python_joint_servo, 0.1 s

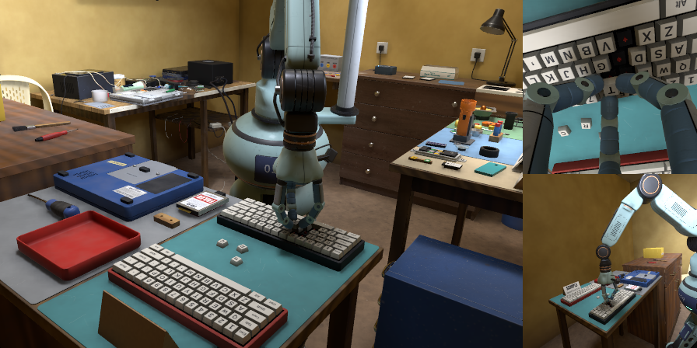R joints 1 34 104 0 35 -8, 479 -10 876, 0 0 -100, 99 12 0, 14, tips 0 -15 146, 14 7 147, -12 6 146. Torso joints 286. Base. Camera 1238 -121 1257, -93 5 -35, 5 100 3
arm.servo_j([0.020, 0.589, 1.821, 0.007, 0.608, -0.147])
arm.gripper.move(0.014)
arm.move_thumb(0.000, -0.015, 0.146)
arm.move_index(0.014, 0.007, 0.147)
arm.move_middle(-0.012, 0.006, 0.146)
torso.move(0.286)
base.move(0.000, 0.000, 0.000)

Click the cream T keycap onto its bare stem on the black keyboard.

arm.servo_j([0.023, 0.591, 1.821, 0.010, 0.606, -0.159])
arm.gripper.move(0.000)
arm.move_thumb(0.000, -0.013, 0.145)
arm.move_index(0.010, 0.005, 0.145)
arm.move_middle(-0.008, 0.004, 0.144)
